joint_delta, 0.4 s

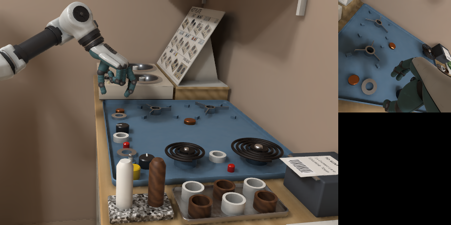R joints 14 31 103 5 -90 47, 472 -455 98, 0 1 -100, 70 -72 0, 52, tips 15 13 124, 23 80 125, 6 81 126, -10 40 66, -22 39 59. Torso joints 423. Base. Camera -94 -1263 369, 66 68 -32, 73 -68 6

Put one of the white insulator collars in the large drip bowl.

R463575458510488662499t500500500i500500500m500500500r500500500l500500500
